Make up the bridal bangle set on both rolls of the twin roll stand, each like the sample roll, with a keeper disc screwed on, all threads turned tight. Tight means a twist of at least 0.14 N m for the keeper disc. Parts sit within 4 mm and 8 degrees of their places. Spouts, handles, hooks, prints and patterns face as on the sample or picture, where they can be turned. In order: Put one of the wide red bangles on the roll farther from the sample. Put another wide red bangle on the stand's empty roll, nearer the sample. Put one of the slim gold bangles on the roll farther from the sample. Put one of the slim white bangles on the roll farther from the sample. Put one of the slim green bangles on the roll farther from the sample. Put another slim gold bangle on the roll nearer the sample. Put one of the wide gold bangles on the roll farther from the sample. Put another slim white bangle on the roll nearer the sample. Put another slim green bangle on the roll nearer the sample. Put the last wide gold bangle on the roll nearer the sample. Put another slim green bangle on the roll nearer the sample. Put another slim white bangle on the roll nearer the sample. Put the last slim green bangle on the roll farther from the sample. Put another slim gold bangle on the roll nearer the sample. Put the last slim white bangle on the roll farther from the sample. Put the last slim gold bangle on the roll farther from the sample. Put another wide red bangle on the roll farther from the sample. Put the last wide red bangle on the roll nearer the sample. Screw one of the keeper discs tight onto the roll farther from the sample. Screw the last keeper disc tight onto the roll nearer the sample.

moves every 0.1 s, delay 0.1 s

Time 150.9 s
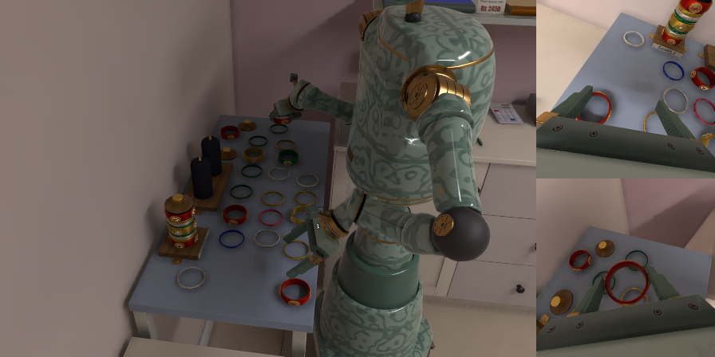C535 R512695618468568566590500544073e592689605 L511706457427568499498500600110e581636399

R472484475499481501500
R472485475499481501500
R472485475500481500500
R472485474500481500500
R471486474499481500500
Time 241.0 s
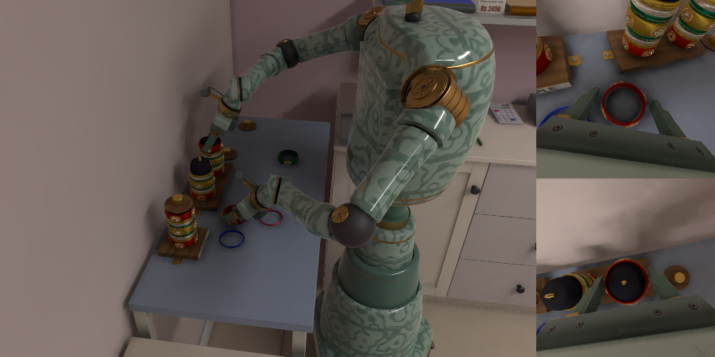C535 R455693567451587507514500599077e519642626 L475718516443568546563500578089e543659432

hold
hold
R500498500 L500498500
R502492501 L500494500500500500492
R505484502 L500489500
R509477508500501499500 L499484501
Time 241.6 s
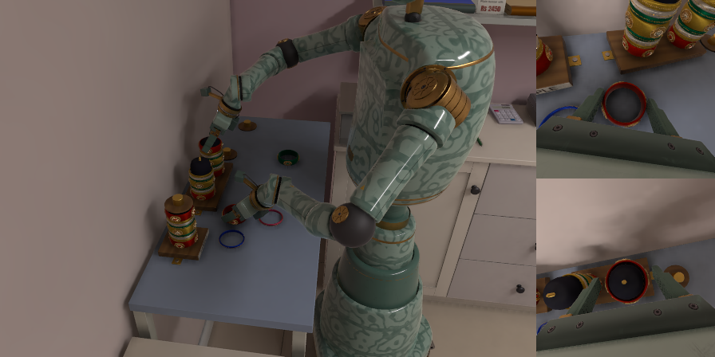C535 R455691567451587507514500599089e519642626 L475718516443568546563500578074e543659432

R513474518500503497500 L498480502
R517481532499506492500 L497477504e496493498
R518491543497509487500 L496473505500501501500
R517501546496511485500 L494470507
R516508546496512485500 L491467508
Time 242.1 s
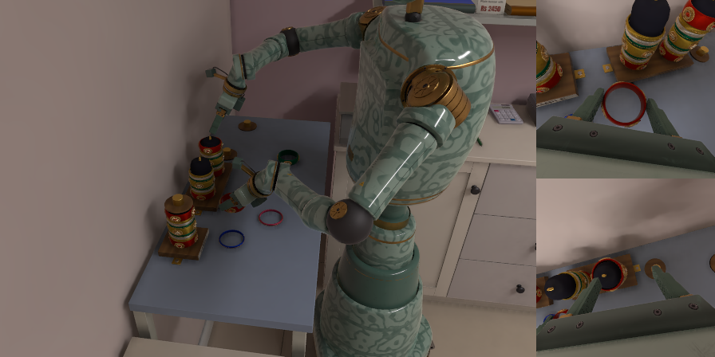C535 R463682579461592508522501598089e522635636 L474707518443568546563500578074e540655430

R514513543496513486500 L490467509
R513516542496514487460 L489467509500501500500
R513518543495514488460 L489467511
R513519543495514489473 L487468512500501500500
R513521544495515491500 L486470514
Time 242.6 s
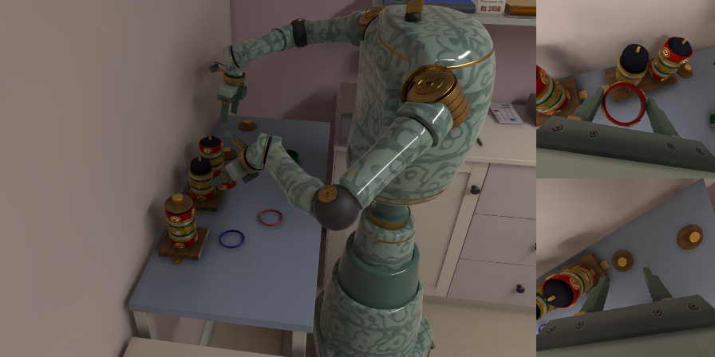C535 R470689602486599506545501589049e531632648 L469689522444568547564500577074e533646432

R513522546496516493500 L484473515500501500500
R514523548497516495500 L480479517
R513522548498516497500 L478485519
R512523548499515498500 L479492519
R512523545499513499500 L482498517500501500500
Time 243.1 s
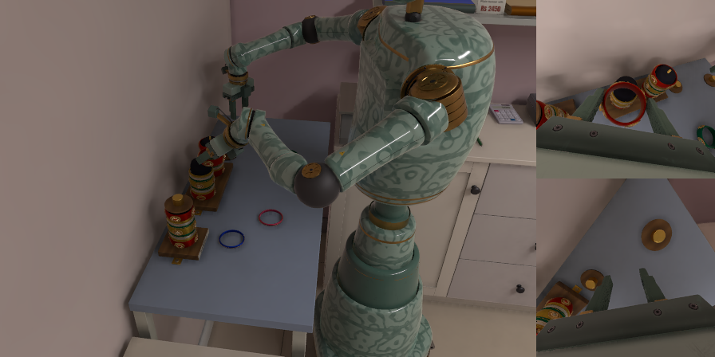C535 R478701627499600500569500573048e543633657 L459677532445568548565500576074e524639441

R510520538500510500500 L486502513
R508516530501507501500 L489503510
R506512520501505501500 L491504507
R504509513500503500500 L494504505
L497502503
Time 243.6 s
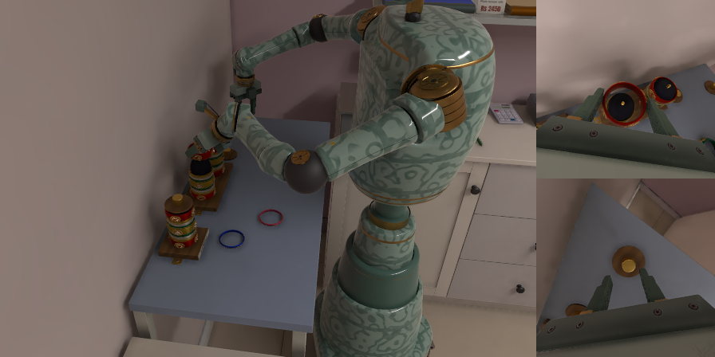C535 R483711646500600500580500560048e550633661 L452678539445568548566500575074e520638450

hold
hold
hold
hold
hold
R500505501 L501503500
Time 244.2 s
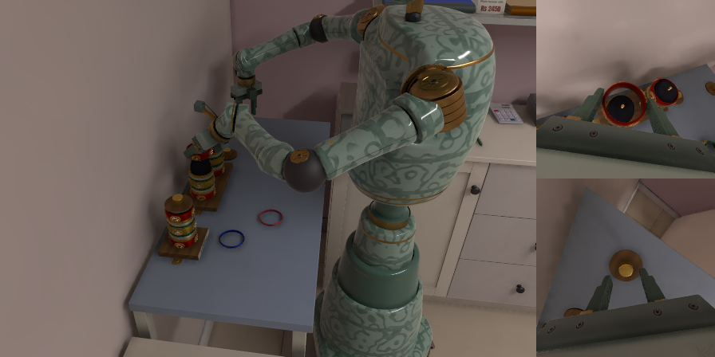C535 R483712647500600500581500559048e550633661 L451678540445568548566500575074e519639451

R500510501 L501508500
R501513501 L501514500
R501512500 L500518500
R501511500 L500519500
R500509500 L501518500
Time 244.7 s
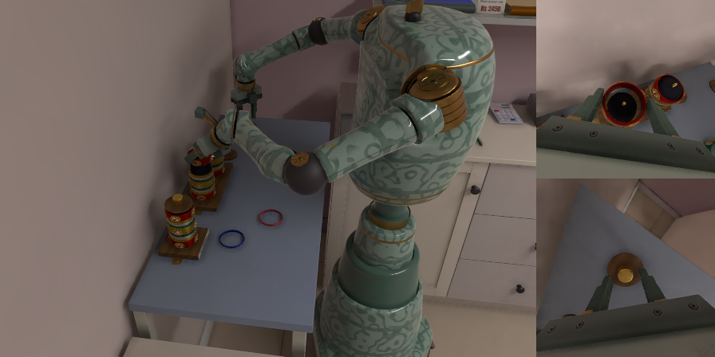C535 R483717648500600500581500559048e550636660 L451684539445568548566500575074e520641452

R500507500 L501515500
R500505500 L501510500
R501503500 L501506500
R501502500
L500501499
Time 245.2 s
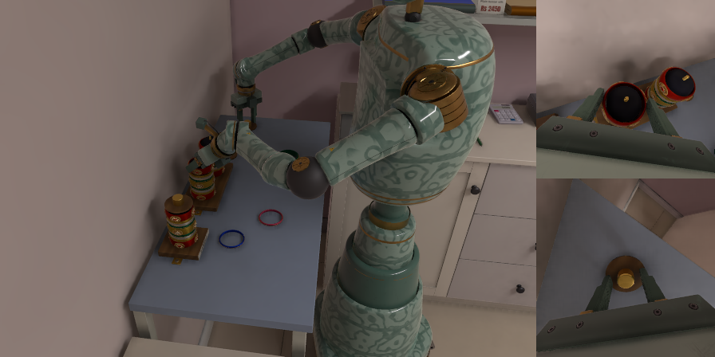C535 R483721648500600500581500559048e549638659 L451691540445568548566500575074e521645453

L500500499
hold
R500499500500500500474 L501499500500500500515
hold
hold
